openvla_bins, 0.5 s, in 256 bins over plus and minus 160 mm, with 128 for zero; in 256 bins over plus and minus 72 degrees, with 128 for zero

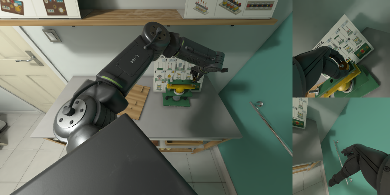R 500 104 241, 0 61 79, 74 -53 41, 81, tips 13 -10 103, 18 89 104, 3 90 105, -11 90 102, -24 88 86. L 318 -123 628, 0 62 79, -5 79 -61, 23, tips 13 -21 104, 20 -57 105, 6 -57 105, -9 -35 47, -18 -35 43. Base. Head 48 52. Camera 661, 0 -61 -79

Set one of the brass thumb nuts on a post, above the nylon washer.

128 128 128 128 128 128 255 128 128 128 128 128 128 128 128 128 128 128 128 128 128 128 128 129 128 128 190 208 23 128 129 128 128 127 128 128 127 128 128 128 128 128 128 128 128 128 128 128 128
